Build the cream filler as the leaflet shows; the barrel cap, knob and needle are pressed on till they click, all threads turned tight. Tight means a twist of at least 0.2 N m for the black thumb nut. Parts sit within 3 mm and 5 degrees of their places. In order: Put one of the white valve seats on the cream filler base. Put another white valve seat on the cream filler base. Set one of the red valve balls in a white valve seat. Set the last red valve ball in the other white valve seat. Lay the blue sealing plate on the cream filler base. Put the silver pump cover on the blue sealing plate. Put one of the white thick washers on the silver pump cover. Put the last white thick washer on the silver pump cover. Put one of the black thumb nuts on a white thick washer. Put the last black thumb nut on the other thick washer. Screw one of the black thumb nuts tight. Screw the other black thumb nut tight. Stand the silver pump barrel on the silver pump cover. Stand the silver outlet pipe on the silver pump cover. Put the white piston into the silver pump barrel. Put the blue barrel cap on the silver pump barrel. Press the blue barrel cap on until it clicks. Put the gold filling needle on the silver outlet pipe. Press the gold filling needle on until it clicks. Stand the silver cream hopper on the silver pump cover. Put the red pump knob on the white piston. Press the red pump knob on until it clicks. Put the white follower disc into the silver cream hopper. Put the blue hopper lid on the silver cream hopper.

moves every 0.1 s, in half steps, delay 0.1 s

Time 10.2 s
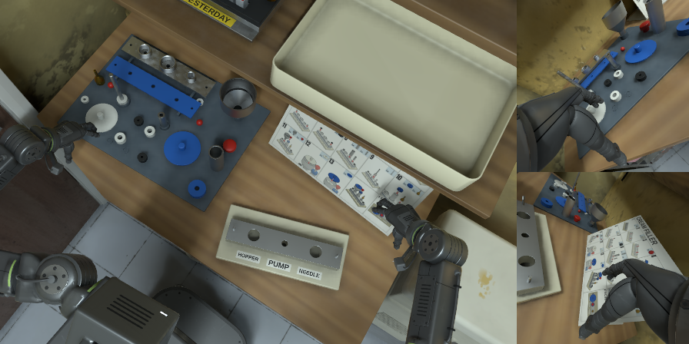C570 R591769318500600500460500592081t513489603i520589604m505590605r492533556l482532551e578730229 L399791373500600500440500420080t513511603i520411604m505410605r492466555l482467550e343751295

hold
hold
hold
hold
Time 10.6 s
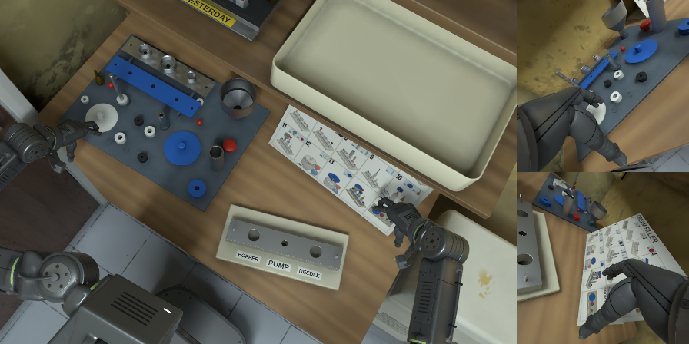C570 R591770319500600500460500592081t513489603i520589604m505590605r492533556l482532551e578730229 L400791373500600500440500420080t513511603i520411604m505410605r492466555l482467550e343751294

hold
L510504506500496500500t500498501i500502501m500502500
L519506510500492500500t500494502i500505502m500503501
L525510514500488500500t500477504i499514503m500511501r500500498l500499498
